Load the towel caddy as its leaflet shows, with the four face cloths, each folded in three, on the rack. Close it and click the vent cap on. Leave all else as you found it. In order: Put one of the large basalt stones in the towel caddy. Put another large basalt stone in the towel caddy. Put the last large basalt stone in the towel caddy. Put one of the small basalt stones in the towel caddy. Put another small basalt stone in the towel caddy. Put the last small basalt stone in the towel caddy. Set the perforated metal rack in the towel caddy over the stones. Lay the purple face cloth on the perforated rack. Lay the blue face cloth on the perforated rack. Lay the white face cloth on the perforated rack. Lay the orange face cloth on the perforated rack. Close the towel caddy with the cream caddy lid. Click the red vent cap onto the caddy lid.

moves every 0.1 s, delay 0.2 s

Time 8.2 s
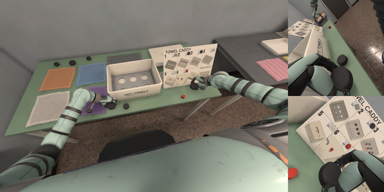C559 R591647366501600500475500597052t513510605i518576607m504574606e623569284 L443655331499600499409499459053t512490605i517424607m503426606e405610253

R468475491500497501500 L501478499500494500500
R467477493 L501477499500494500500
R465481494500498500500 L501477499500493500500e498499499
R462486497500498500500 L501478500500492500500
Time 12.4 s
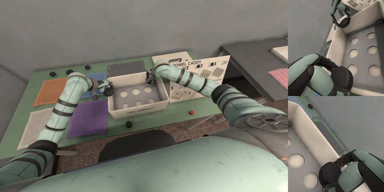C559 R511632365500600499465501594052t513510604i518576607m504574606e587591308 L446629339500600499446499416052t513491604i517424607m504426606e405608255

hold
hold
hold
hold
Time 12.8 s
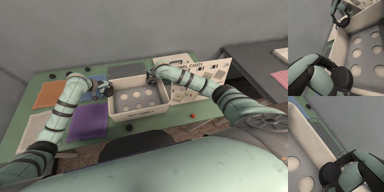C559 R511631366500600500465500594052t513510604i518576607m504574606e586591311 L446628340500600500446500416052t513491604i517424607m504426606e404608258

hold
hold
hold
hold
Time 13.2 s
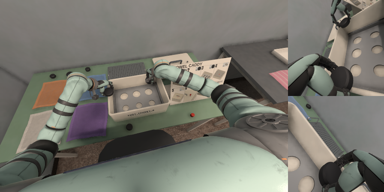C559 R511632366500600500465500594052t513510604i518576607m504574606e586591310 L446629340500600499446499416052t513491604i517424607m504426606e405608258

R500500497
R500505499
R500512500
R500518500
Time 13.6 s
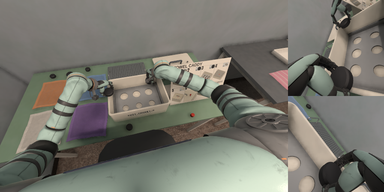C559 R511633366500600500465500594052t513510604i518576607m504574606e585592311 L446629340500600500447500416052t513491604i517424607m504426606e405608258

R500523500
R500526499
R500527498 Lt498488499i500502500
R500527498501500500500
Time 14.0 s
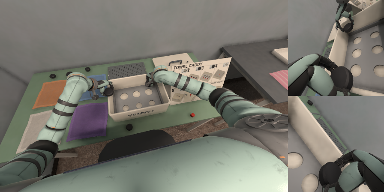C559 R511644366500600500465500594052t513510604i518576607m504574606e584595308 L446629340500600499446500416052t513491604i517424607m504426606e405608258

R500527499 L500498499
R500526499
R500523499
R500520499
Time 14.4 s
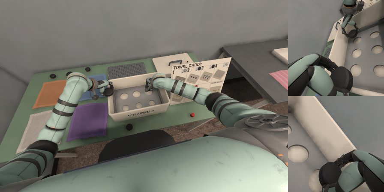C559 R510657366500600500465500594052t513510604i518576607m504574606e581600305 L446629340500600499447500416052t512491604i518425607m504426606e405608258

R500513499
R501507499
hold
Lt501487499
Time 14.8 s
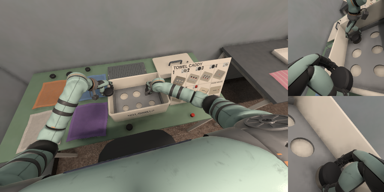C559 R511664367500600500465500594052t513510604i518576607m504574606e579602304 L446629340500600500447500416052t512491604i518425607m504426606e405608258

hold
hold
R500499499
R499501500
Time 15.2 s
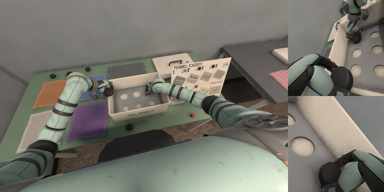C559 R511664367500600500465500594052t513510604i518576607m504574606e579602304 L446629340500600499447500416052t513491604i518425607m504426606e405608258

R499503500
R500503499
R500503499
R500503500
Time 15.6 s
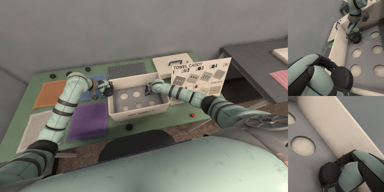C559 R510666367500600500465500594052t513510604i518576607m504574606e578602303 L446629340500600499447500416052t513491604i518425607m504426606e405608258

R500502500
hold
hold
hold
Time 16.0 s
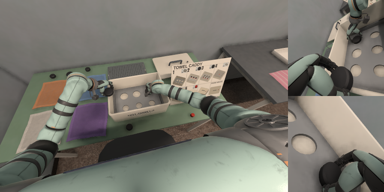C559 R510668367500600500465500594052t513510604i518576607m504574606e577603303 L446629340500600499447500416052t513491604i518425607m504426606e405608258

R500499499t500506500m500495499
Rt499500500i500499500m500499500
Rt500499500i500501500m500501500
Rt500499500i500502500m500502500
Rt500498500i500503500m500502500
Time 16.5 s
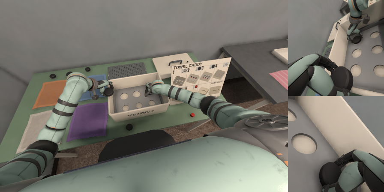C559 R510668367500600500465500594055t513508604i518576607m503575606e577603303 L446629340500600499447500416052t513491604i518425607m504426606e405608258

Rt500498500i500503500m500503500
R501498499t500489500i500506499m500506500
Ri500507498
Ri500507498
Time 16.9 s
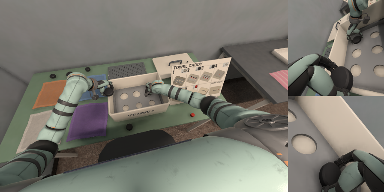C559 R510668367500600500465500594062t513505605i518581607m503578606e577603303 L446629340500600500447500416052t513491604i518425607m504426606e405608258

Ri500504499
Ri500501500
Ri500498501
Ri500497501
Ri500496500
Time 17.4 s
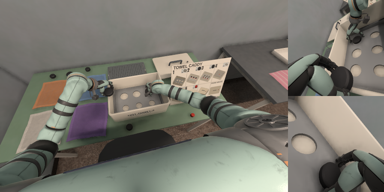C559 R510668367500600500465500594075t513497604i518587605m503582606e577603303 L446629340500600499447500416052t513491604i518425607m504426606e405608258

Ri500498500
R500496499i500498499
R500492499
R500484499e506493505
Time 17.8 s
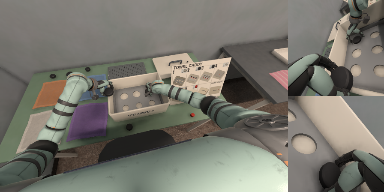C559 R510668367500600500465500594073t512497604i518583606m503582606e577603303 L446629340500600499447500416052t513491604i518425607m504426606e405608258

R501475499
R501467499
R500461499
R500459499
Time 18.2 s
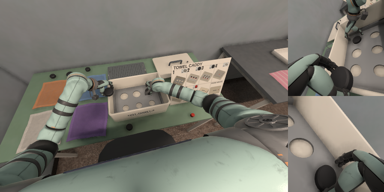C559 R510659367500600501465499594072t512497604i518582605m503582606e581600305 L446629340500600499446500416052t513491604i518425607m504426606e405608258

R501458498499499500500
R504459495
R509461491e516485505
R514464485500499500500e521484501 L502498500
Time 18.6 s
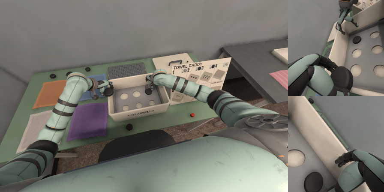C559 R511641367500600500464500593073t512497604i518582605m503582606e585594308 L446629340500600499446500416052t513491604i518425607m504426606e405608258

R518468480500498500500 L506499502500499500500
R521472477499498500500 L512500505500497500500
R523475475499498500500 L520502509500496500500
R524478473499497500500 L526503513501495500500
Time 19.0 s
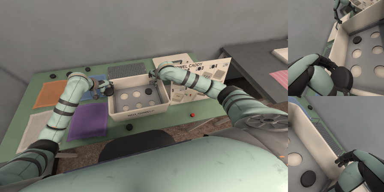C559 R517627360500600500462500593073t512497604i518582605m503582606e596588307 L447629341500600499448499415052t513491604i518425607m504426606e407608260

R524482471499497500500 L530505515501494500500
R525484470500497500500 L532505516500493500500
R525485470500496500500 L533505516500493500500
R523486471499496500500 L534505517501493500500e520494521
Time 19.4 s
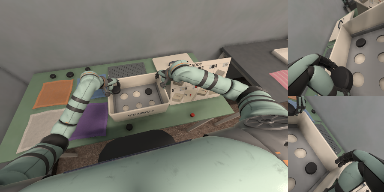C559 R528618348500600500459500591073t512497604i518582605m503582606e609580299 L459632348500600499455499411052t513491604i518425607m504426606e417609267

R520488474499497500500 L533505517501493500500e512488525
R515490479 L531508516501493500500e510485525
R509493486499499500500 L528513515501494500500e511484523
R504496493 L523520512501496500500e509486519
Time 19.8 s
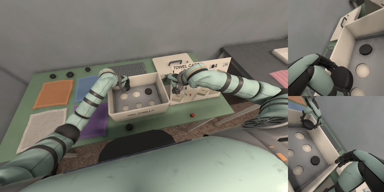C559 R537612336499600500454500589073t512497604i518582605m503582606e619570291 L474635356500600499465499406052t513491604i518425607m504426606e424604277

R502498497 L517527509e511492512
L511532506501499499500e514499505
R499498498 L508534503e515501501
L504534501e514502501
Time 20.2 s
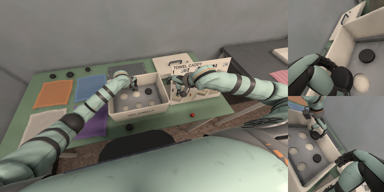C559 R539611334499600499453500588073t512497604i518582605m503582606e621568289 L484646361500600500470499405052t513491604i518425607m504426606e429601282

L501530499500500500500
L499523498
L499514499
L499507499
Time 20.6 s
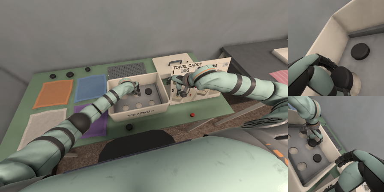C559 R539611333499600499453500588073t512497604i518582605m503582606e621568289 L486661362500600500470499405052t513491604i518425607m504426606e434602282

hold
hold
hold
L499499499
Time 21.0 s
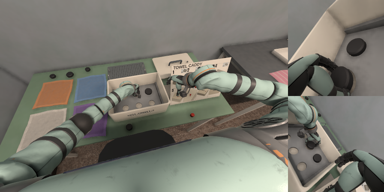C559 R539611333499600499453500588073t512497604i518582605m503582606e621568289 L486665362500600500470500405052t513491604i518425607m504426606e435602282

L499501499t501488499m500511498
L499502499
L499502499
L499502499501499500500
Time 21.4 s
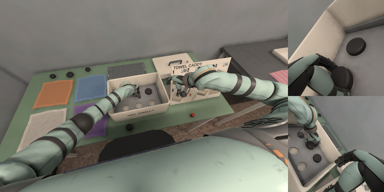C559 R539611333499600499453500588073t512497604i518582605m503582606e621568289 L486666362500600500470500405052t514491604i518425607m504427605e436602282

L499502499
L499501499
hold
hold
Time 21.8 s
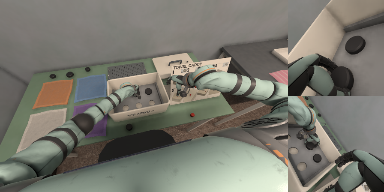C559 R539611333499600499453500588073t512497604i518582605m503582606e621568289 L485668362500600500471500404052t514491604i518425607m503427605e437602282

L499498499t499491499m500508498
Lt500497500i500501500m500503500
Lt500501500i500499500m500499500
Lt500501500i500498500m500499500
Lt500502500i500497500m500498500
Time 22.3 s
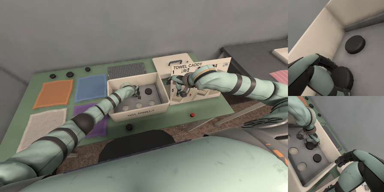C559 R539611333499600499453500588073t512497604i518582605m503582606e621568289 L485668362500600500471500404054t514492605i518425607m503426605e437602282

Lt500502500i500497500m500498500
Lt500507500i500494499m500494500
Lt499510500i500492499m500493500
Lm500495500
hold
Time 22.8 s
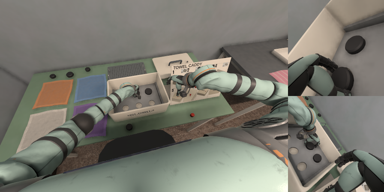C559 R539611334499600499453500588073t512497604i518582605m503582606e621568289 L485667362500600500471500404064t514497605i518419606m503421605e437602282

Li500499500
Li500502500
Li500503500
Li500503500
hold
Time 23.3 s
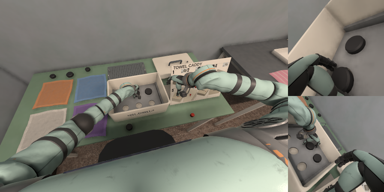C559 R539611334499600499453500588073t512497604i518582605m503582606e621568289 L485668362500600500471500404074t513504604i518416606m503418605e437602282

Lt500502500i500498500m500497500
L499493498
L499486498
L499476498t500501500
L499465498
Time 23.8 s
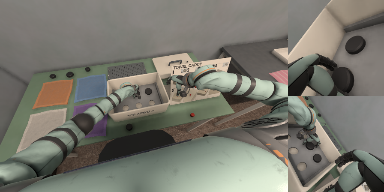C559 R539611333499600499453500588073t512497604i518582605m503582606e621568289 L485666362500600500471500404077t513505604i518415605m503416606e435602282

L499457498
L498452498e487493505
L495450497e485491507
L491451494500499500500e479486509
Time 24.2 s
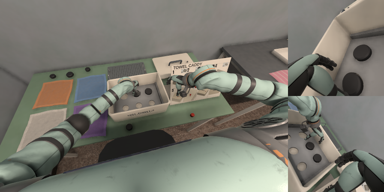C559 R539611334499600499453500588073t512497604i518582605m503582606e621568289 L485650362500600501471501404078t513506604i518415605m503415605e430601282

L480458490499496500500e474489504
L470465486499494500500e473496495
L463471483500492500500e473500489
L459475482500491500500
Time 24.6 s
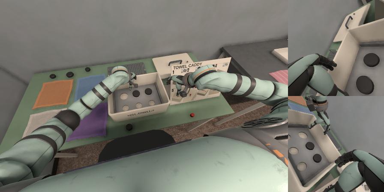C559 R539611333499600499453500588073t512497604i518582605m503582606e621568289 L478630358500600501475500403078t513506604i518415605m503415605e419598283

L458477481499492500500
L459477482499492500500
L459477482499491500500
L458478482499491500500
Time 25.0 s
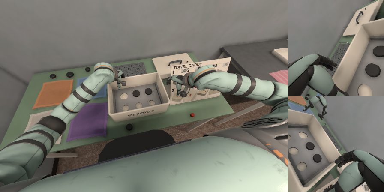C559 R539611334499600499453500588073t512497604i518582605m503582606e621568289 L461619351500600501487501401078t513506604i518415605m503415605e407598276

L458478482499491500500
L458479481499490500500
L457481481499489500500
L456483481500489500500
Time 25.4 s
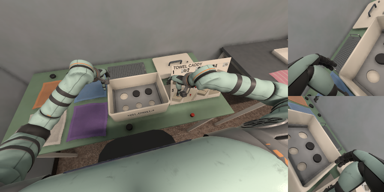C559 R539611334499600499453500588073t512497604i518582605m503582606e621568289 L443610343500600500500500400078t513506604i518415605m503415605e395595268

L455485481500488500500
L455487480499487500500
L455488480499486500500
L455489480499486501500e480488474
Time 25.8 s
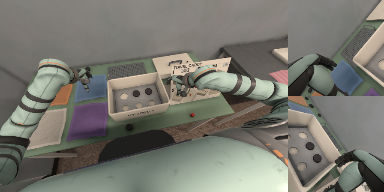C559 R539611334499600499453500588073t512497604i518582605m503582606e621568289 L424603335501600501518500402078t513506604i518415605m503415605e384590258

L455488480500487501500e483488474
L455487481500487500500e484487473
L456488480499487500500e486486474
L456488480499487501500
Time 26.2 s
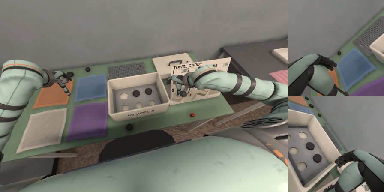C559 R539611334499600499453500588073t512497604i518582605m503582606e621568289 L404598327501600500538500407078t513506604i518415605m503415605e376585246

L456488480500487501500
L456488480500486500500e491487476
L456487481500486500500e494489479
L457487481500487501500e495489481
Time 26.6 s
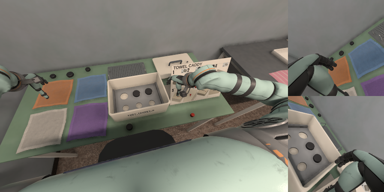C559 R539611334499600499453500588073t512497604i518582605m503582606e622568289 L384593318501600500555500417078t513506604i518415605m503415605e371578234

L462488482500489501500e496490483
L468491485499490501500e497493487
L477493489499493501500
L486495493500496500500
